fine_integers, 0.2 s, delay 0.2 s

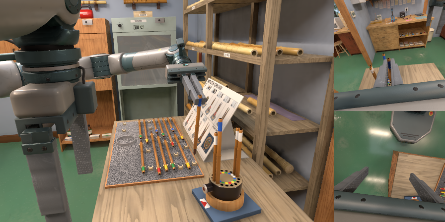R 469 -230 278, 0 0 -100, 0 100 0, 128. L 744 90 313, 7 -91 -41, -100 -7 -1, 9. Base. Camera 567 -526 489, 13 94 -31, 99 -14 -3
46861,-23041,27767,-6,-31393,-4,12800,74448,8998,31313,15699,-14724,10329,876,0,0,0

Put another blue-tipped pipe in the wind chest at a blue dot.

46876,-23049,27757,-7,-31387,-21,12800,78963,4906,31762,14097,-12949,11755,0,2,-8,0
